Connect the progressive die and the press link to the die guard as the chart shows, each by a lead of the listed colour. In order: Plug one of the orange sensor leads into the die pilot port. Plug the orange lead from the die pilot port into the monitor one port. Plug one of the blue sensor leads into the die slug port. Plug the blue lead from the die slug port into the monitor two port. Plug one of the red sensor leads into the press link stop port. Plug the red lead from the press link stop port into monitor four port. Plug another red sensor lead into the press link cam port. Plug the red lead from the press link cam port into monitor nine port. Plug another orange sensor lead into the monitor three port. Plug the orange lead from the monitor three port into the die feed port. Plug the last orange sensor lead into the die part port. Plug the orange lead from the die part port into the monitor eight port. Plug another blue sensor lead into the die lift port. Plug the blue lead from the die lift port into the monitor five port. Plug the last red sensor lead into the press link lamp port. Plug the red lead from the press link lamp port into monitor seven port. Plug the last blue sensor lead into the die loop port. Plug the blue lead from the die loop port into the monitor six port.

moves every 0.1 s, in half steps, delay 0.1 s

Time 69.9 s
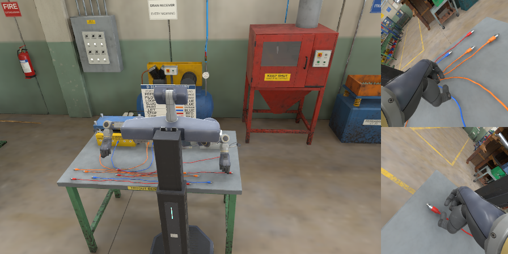C531 R557802603503600499490500400008t517530606i518564608m507543574r490540566l479539559e480748621 L331787644498600500512500599009t517470606i517435608m506457574r490460566l479461559e413732657

R516530502502510500500
R506528499502504500500
R502522498
R500512498
Rt501499500
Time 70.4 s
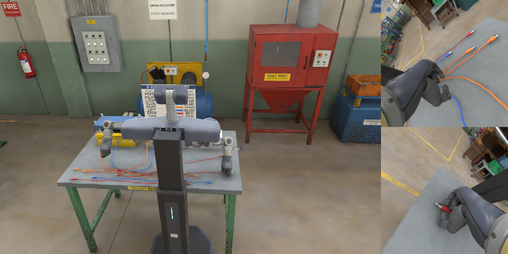C531 R559808603503600500485500401008t517530606i518564607m507543574r490540566l479539559e484749623 L331787644498600501512500599009t517470606i517435608m506457574r490460566l479461559e413732657

R502508500t500505500i500496501
hold
Rt500504501
Ri500496501
Rt501501499i501497499
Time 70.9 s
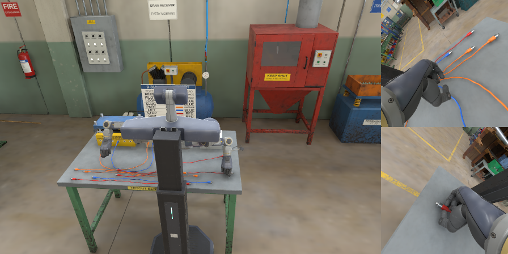C531 R559808603503600499485500401003t517534606i518561607m507543574r490540566l479539559e484750623 L331788644498600500512500599009t517470606i517435608m506457574r490460566l479461559e413732657

Rt502508495i502491495m500500498r500500497l500500498
Rt502515491i503485491m500500497
Rt502516491i503485492m500500497r500500497l501500497
Rt502516492i502484493m500500497r500500497
Rm500500497r500500497l501501497
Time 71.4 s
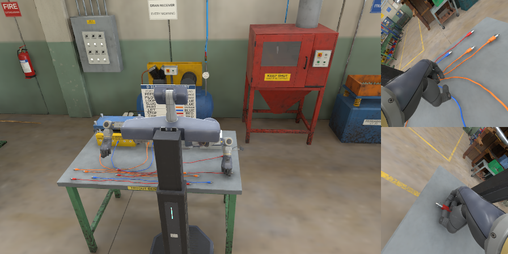C531 R559808603503600499485500401000t518536604i519558605m507543570r490540562l479539556e484750623 L331787644498600500512500599009t517470606i517435608m506457574r490460566l479461559e413732657

Rm500500497r500500497
Rt502516491m500500497r500500497l500500498
Rm500500497r500501497l500500498
R502500500
R502488500m500500497l500501498
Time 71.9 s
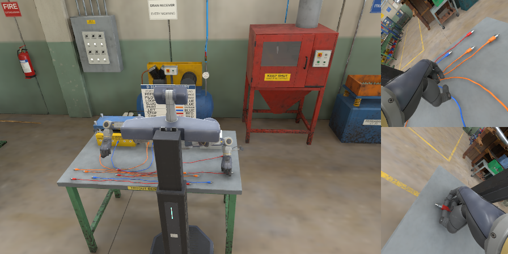C531 R559808604503600500485500401000t517536605i520558606m507544565r490541558l479540553e484750623 L331787644498600500512500599009t517470606i517435608m506457574r490460566l479461559e413732657

R500466500500498502500
R496442502500494500500t504516490i502484490m500501498r499501499l500501499
R487442512500486500500
R475462521500474500500
R468482530500468500500m500501500r500501499l500501499e447484464
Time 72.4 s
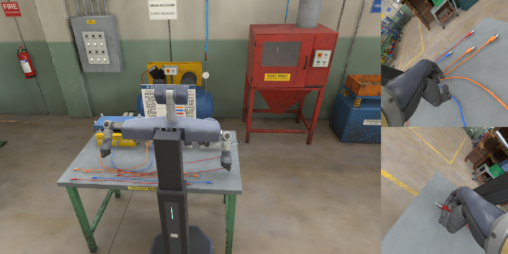C531 R557797606503600500493500400000t518536605i518558607m507544563r490541557l478541551e481747622 L331787644497600500512500599009t517470606i517435608m506457574r490460566l479461559e413732657

R466492535500464500500
R466496535500464500500
R468498532500464500500
R468498532500464502500
R466498533500464502500
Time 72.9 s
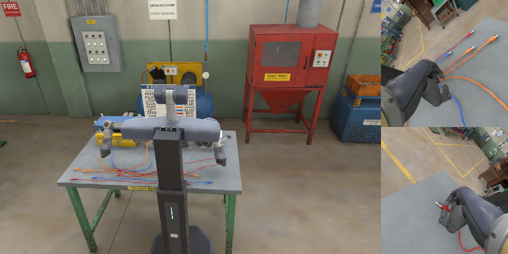C531 R546795617503600501531500405001t518536605i518558607m507545563r490542556l478542551e466744608 L331787644498600500512500599009t517470606i517435608m506457574r490460566l479461559e413732657

R466498535502466500500
R466498535502466500500
R468498532500464500500
R468498532500464500500e481494462
R468498532500464500500
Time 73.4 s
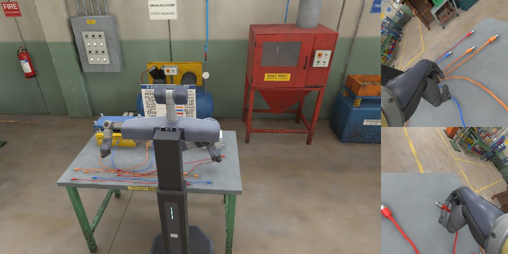C531 R536794627503600502561500421001t518536605i518558607m507545563r490542556l478542551e459743595 L331787644498600500512500599009t517470606i517435608m506457574r490460566l479461559e413732657

R466498535502464500500
R466498535502464500500
R466498533500464502500
R468498532500466502500
R468498534502466500500t501516491i503484489r500501500
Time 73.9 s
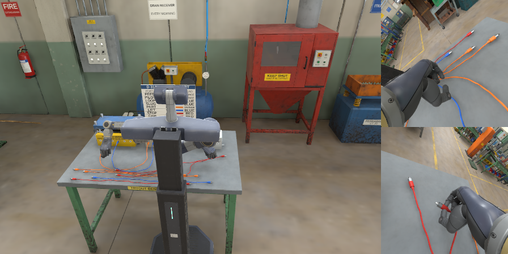C531 R527794637501600503584500446001t518536605i518558607m507545563r490542556l478542551e457744585 L331787644498600500512500599009t517470606i517435608m506457574r490460566l479461559e413732657

R468498534502464500500e495500476
R466496533500464500500e495498478
R468496530500466500500e497500480
R473498528502470500500
R480498521502478500500
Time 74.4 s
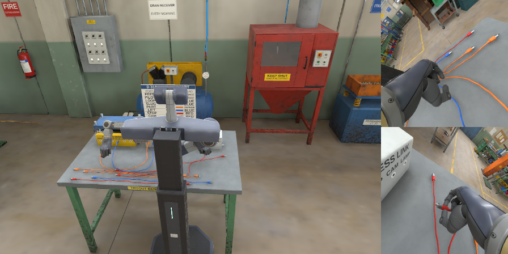C531 R517793646501600504597500476000t517536605i520558607m507545563r490543556l478542551e456744579 L331787644498600500512500599009t517470606i517435608m506457574r490460566l479461559e413732657

R489498511500486500500
R495500505
R498500500500496500500
R500500498
hold
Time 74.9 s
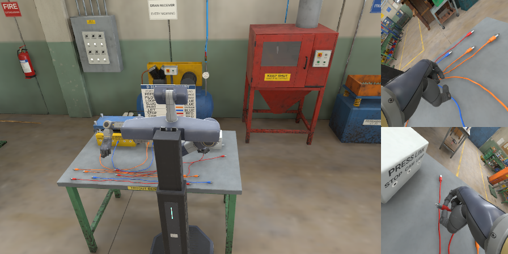C531 R515793648501600503599500484000t517536605i520558607m507545563r490543556l478542551e456745578 L331787644498600500512500599009t517470606i517435608m506457574r490460566l479461559e413732657

hold
Rt504515492i502484489
hold
hold
hold
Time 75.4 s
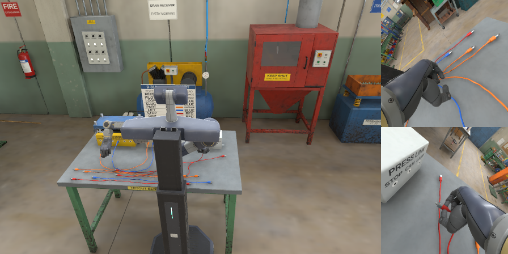C531 R515793648501600503599500484001t518536605i518558607m507545563r490543556l478542551e456745578 L331787644498600500512500599009t517470606i517435608m506457574r490460566l479461559e413732657

hold
hold
hold
R504500514500502500500
R504500532500506500500
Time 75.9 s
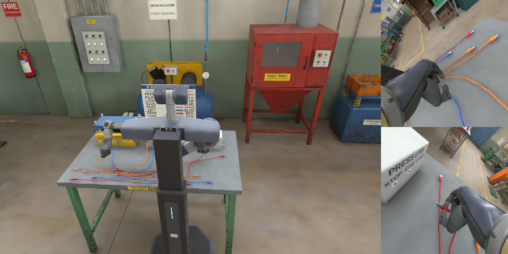C531 R515793649501600503599500484001t518536605i518558607m507545563r490543556l478542551e456745578 L331787644498600500512500599009t517470606i517435608m506457574r490460566l479461559e413732657

R507502552500510502500
R509506567502512502500
R509508567502510500500e514486577
R507508558500506500500
R508506545
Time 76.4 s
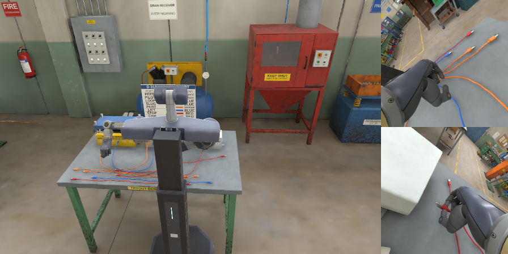C531 R517795666501600503597500475001t518536605i518558607m507545563r490543556l478542551e459742598 L331788644498600500512500599009t517470606i517435608m506457574r490460566l479461559e413733657

R506506533
R505502524502500500500
R504500518
R502500516
R502498514
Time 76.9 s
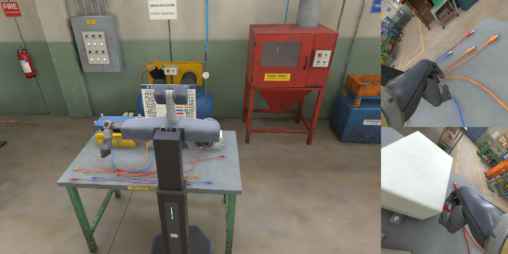C531 R518796674501600503597500474001t518536605i518558607m507545563r490543556l478542551e463742605 L331787644498600500512500599009t517470606i517435608m506457574r490460566l479461559e413733657

R502498514
R502498518
R503498522
R501498526
R501498522
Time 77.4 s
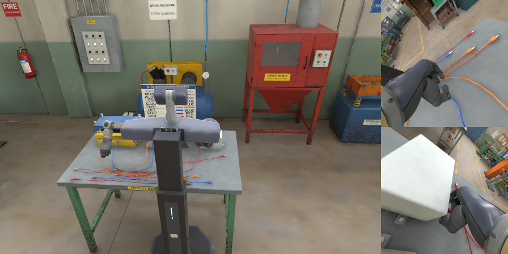C531 R518796676501600503596500474001t517536605i518559607m507545563r490543556l478542551e464741608 L331787644498600501512500599009t517470606i517435608m506457574r490460566l479461559e413733657

R501498522t503516491
hold
hold
hold
hold
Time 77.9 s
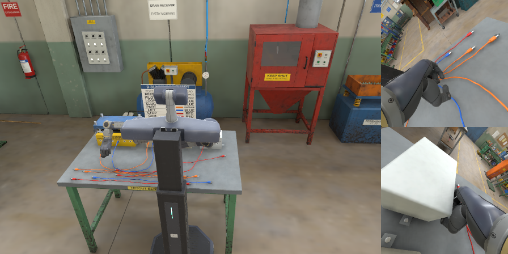C531 R518796678501600505597500474000t514537605i518559607m507545563r490543556l478542551e464741609 L331787644498600501512500599009t517470606i517435608m506457574r490460566l479461559e413733657

hold
R498500512498500500500
R496502517
R496502517
hold
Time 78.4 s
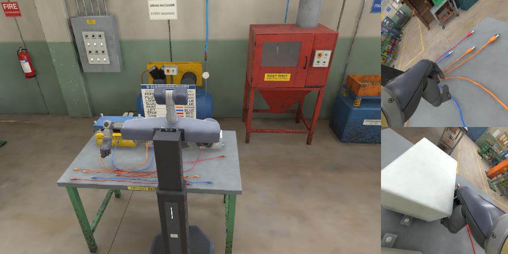C531 R518796678501600506597500474000t514537604i518559607m507545563r490543556l478542551e465741609 L331787643498600501512500599009t517470606i517435608m506457574r490460566l479461559e413733657

hold
R496498517e505484520
R496494519
hold
hold
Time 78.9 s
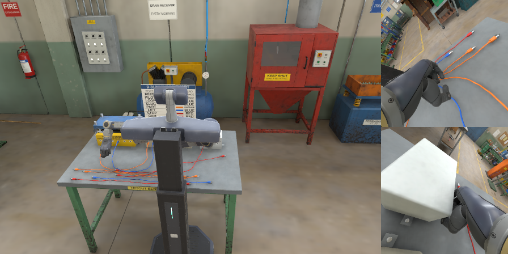C531 R518796678501600506597500474000t513537604i518559607m507545563r490543556l478542551e464740609 L331787643498600501512500599009t517470606i517435608m506457574r490460566l479461559e413732657

R496496519
hold
hold
R500500518
R504502518
hold
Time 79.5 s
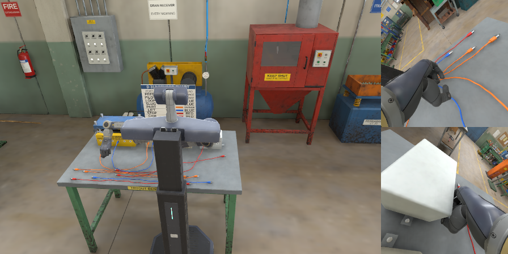C531 R518796679501600506597500474000t513537604i518559607m507545563r490543556l478542551e464741609 L331787643498600501512500599009t517470606i517435608m506457574r490460566l479461559e413732657

R504502516
hold
hold
R503502510
R502502502
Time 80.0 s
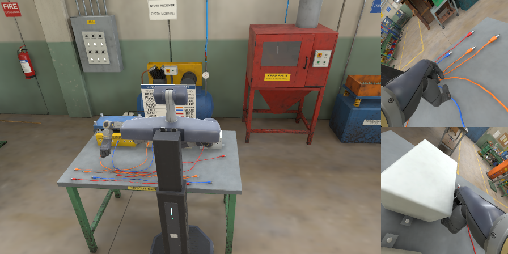C531 R518796679502600507597500475000t513537604i518559607m507545563r490543556l478542551e464741608 L331787643498600501512500599009t517470606i517435608m506457574r490460566l479461559e413732657

R499500490496502502500
R497500480498502502500
R498500472
R497498464498500500500
R497494460
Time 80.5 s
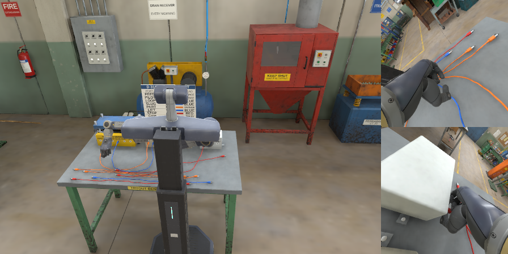C531 R518796674501600506597500475000t516537605i518559607m507545563r490543556l478542551e462742603 L331787644498600500512500599009t517470606i517435608m506457574r490460566l479461559e413732657

R499494458498498500500e486502468
R498496454498496500500e483502462
R498496450498494500500e484504456
R497494448498494500500
R497492446498494500500
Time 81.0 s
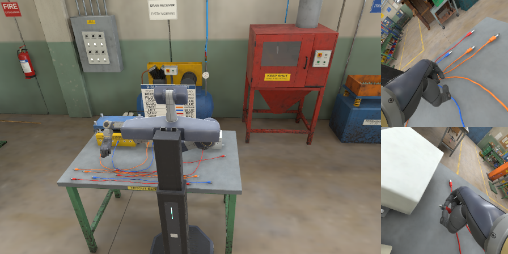C531 R516795663501600505598500478000t516537605i518559607m507545563r490543556l478542551e458743594 L331787644498600500512500599009t517470606i517435608m506457574r490460566l479461559e413733657

R497494444496494501500
R497494448
R499496460498496500500
R501498474
R500498484e496496488
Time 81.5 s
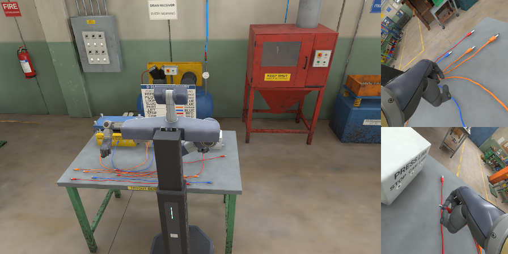C531 R515793650500600504599500483000t516537605i518559607m507545563r490543556l478542551e457745579 L331787644498600500512500599009t517470606i517435608m506457574r490460566l479461559e413732657

R501498490e495494495
Re498498498
Rt503515491
hold
hold
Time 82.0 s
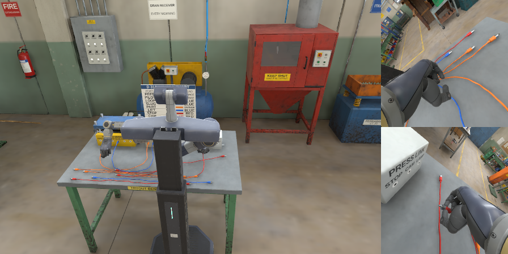C531 R515793648501600503599500483000t515537605i518559607m507545563r490543556l478542551e456745579 L331787644498600500512500599009t517470606i517435608m506457574r490460566l479461559e413733657

R503510510
R505522522
R507536537
R506544548
R505542538
